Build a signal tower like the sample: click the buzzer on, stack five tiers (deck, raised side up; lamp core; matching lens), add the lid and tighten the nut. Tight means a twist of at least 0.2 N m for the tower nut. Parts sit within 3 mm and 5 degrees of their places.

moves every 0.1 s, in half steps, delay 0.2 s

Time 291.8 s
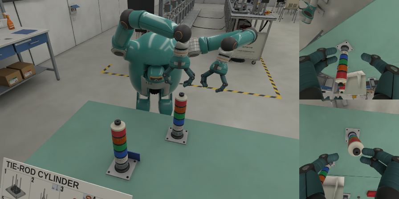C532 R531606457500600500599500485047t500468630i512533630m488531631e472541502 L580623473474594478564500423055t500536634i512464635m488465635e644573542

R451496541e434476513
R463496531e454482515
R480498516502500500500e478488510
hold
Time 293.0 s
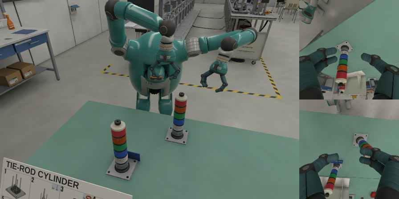C532 R520604466500600500599500485046t500468629i512531630m488531631e458534507 L580623473474594478564500423055t500536634i512464635m488465635e644573542

hold
hold
hold
hold
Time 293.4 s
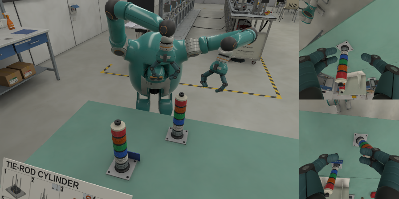C532 R520605466500600500599500485046t500468629i512531630m488531631e458534507 L580623473474594478564500423055t500536634i512464635m488465635e644573542

done
